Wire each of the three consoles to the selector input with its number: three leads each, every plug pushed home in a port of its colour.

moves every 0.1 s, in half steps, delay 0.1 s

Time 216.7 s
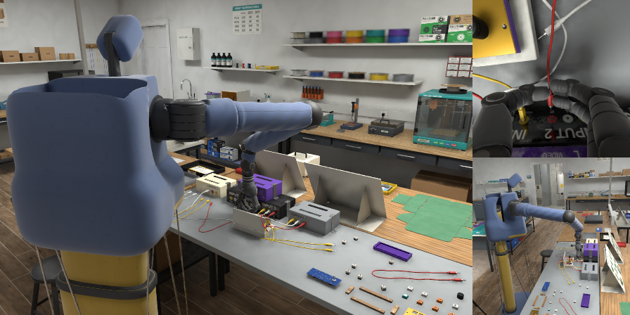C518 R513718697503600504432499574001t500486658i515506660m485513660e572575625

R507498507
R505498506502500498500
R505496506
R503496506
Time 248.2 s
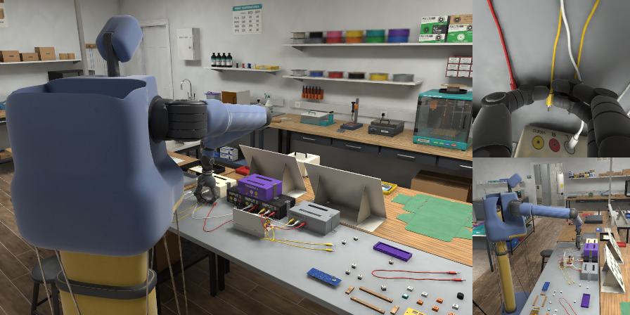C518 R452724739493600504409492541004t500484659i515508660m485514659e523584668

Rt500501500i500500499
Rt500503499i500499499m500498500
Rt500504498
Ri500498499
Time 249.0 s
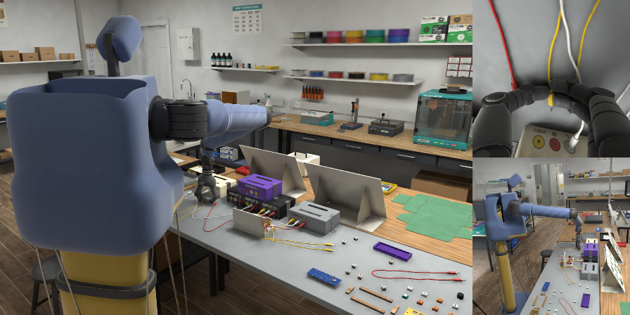C518 R452723739493600503409492541001t500486658i515506660m485514660e524583668

R498478498m500498499
R498478498t500502499
hold
R498494498
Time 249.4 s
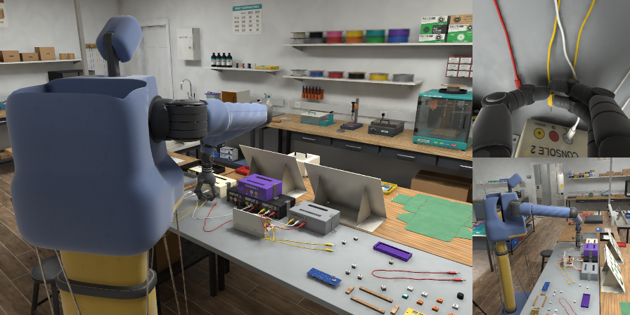C518 R452719739494600503409493541001t500486659i515506660m485514660e525581667

hold
hold
R498472498e498484504
R498446496e506466501
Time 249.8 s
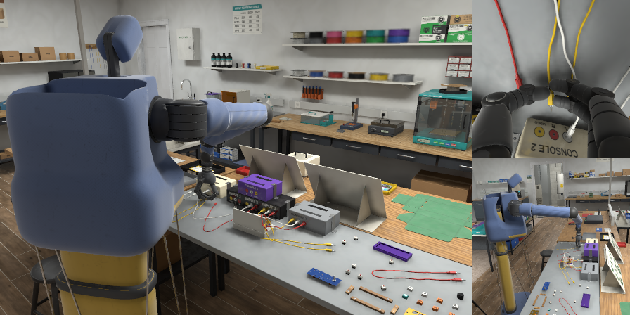C518 R452717739494600503409493541001t500486659i515506660m485514660e525580668

R502418496e516454496
R505402491e521444492
R511392487498502498500
R516390482498504496500
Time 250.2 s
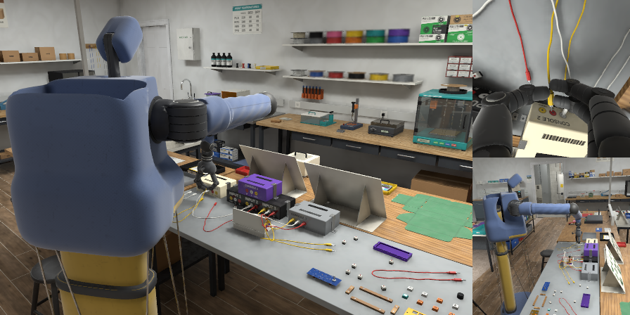C518 R454697737494600504409493542001t500486659i515506660m485514660e530567665

R524392477498506496500
R531396473495508494500e530440479
R541404464495512492500t500503498e524440479
R550414457493514491500i500498499m500497499e526436475
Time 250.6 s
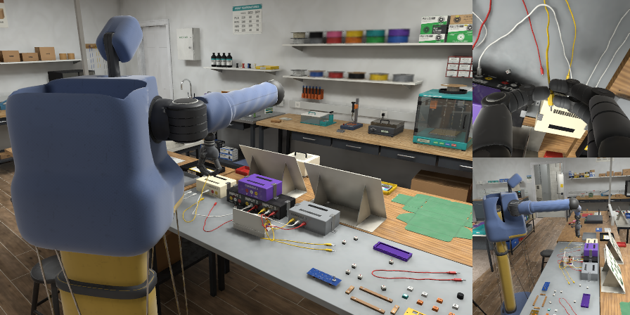C518 R461675731498600503412497547001t500486659i515506660m485514660e538553660

R563434445493518487500e519420474
R572454440490520485500e510406475
R578486438490522485500e514440477
R580520440490522485500e522488480
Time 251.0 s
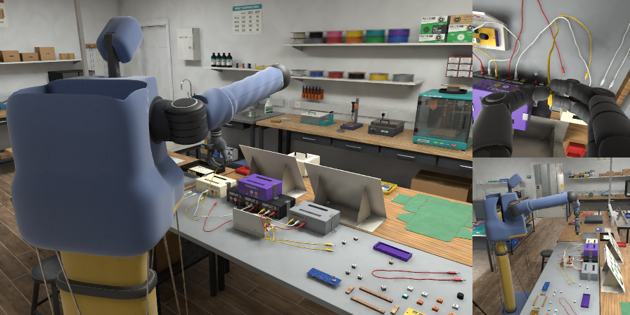C518 R477665719508600498420508560001t500486658i515506660m485514660e543536653

R575554446489520487500t500503499
R564574455491516489500
R553586465493512491500
R542594474495510492500m500498499e507558505
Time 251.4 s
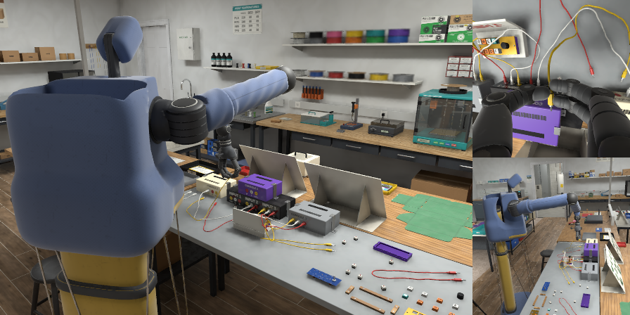C518 R492681709515598490429517568001t500486659i515506660m485514660e547544651

R530598481497506494500e499560510
R523602486498504496500m500497499e497564510
R517600492t500503498e501582506
R516596496e500582504
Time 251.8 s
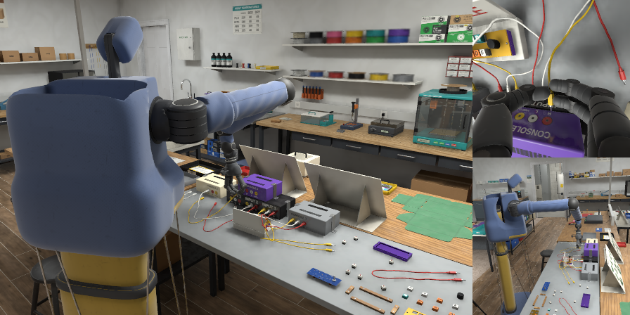C518 R498704706517598487432521570001t500486659i515506660m485514660e547559653

R510578499i500497499e494558505
R504558500
R500530500
hold
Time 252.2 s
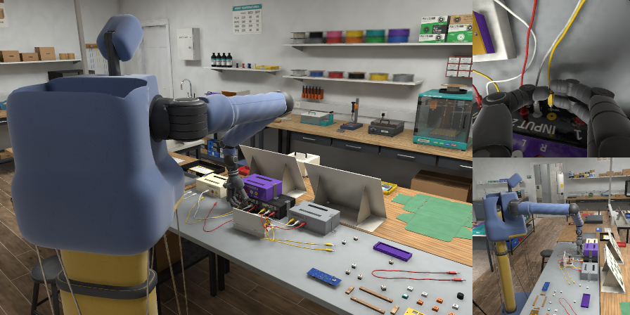C518 R500718707517598487432521571001t500486659i515506660m485514660e545568654

Ri500498499
R498496496t500502499m500498499
hold
hold
